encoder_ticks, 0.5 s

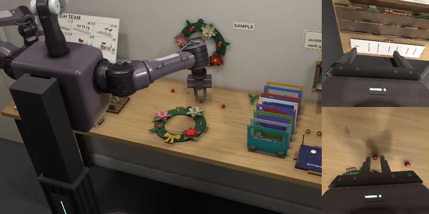R joints 86 40 -110 66 -67 6 104, 566 -315 29, 0 0 -100, 24 -97 0, 29. L joints -4 115 -3 117 -71 19 120, 373 423 209, 0 0 -100, 0 -100 0, 110. Torso joints 763. Base. Camera -967 -913 1242, 70 38 -60, 39 -91 -11
3024,2507,797,2803,1281,2114,3231,29,2005,3359,2010,3380,1236,2264,3418,110,763,0,0,2048

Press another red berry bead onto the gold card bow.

3007,2497,796,2787,1294,2113,3226,0,2006,3359,2009,3381,1236,2263,3418,110,763,0,0,2048
